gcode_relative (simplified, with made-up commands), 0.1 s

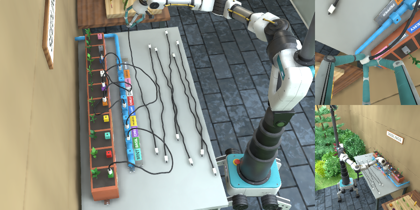R 720 -582 990, 44 -14 -89, 85 37 36, 12, tips 0 -13 198, -9 6 192, -13 3 198. Base. Camera 569 1016 2294, 0 -62 -78, -100 0 0

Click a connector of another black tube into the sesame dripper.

G91 G1 X6.3 Y-0.3 Z9.1 A4.0 B-2.3 C-3.3 S45.0
